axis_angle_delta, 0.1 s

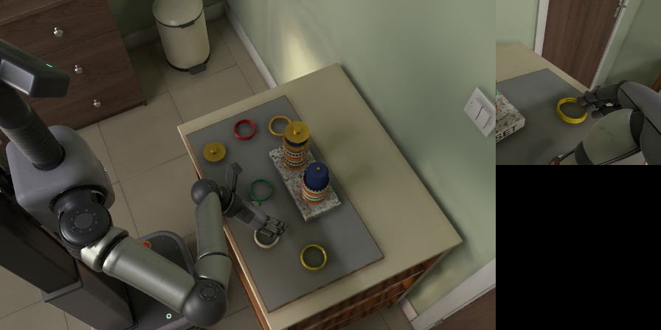R 468 -187 922, 56 10 -82, 33 -94 11, 81, tips 12 -8 104, 18 86 105, 4 87 105, -10 87 102. Base. Camera 272 -633 2117, 15 45 -88, 92 -39 -5

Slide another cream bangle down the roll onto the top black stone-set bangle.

position: -3.6 -1.1 -3.9; rotation: 0.39 -0.64 -0.67 9.0; thumb: 0.0 0.0 0.0; index: 0.0 0.1 0.0; middle: 0.0 0.0 0.0; ring: 0.0 -0.1 0.0
base: 0.0 0.0 0.0
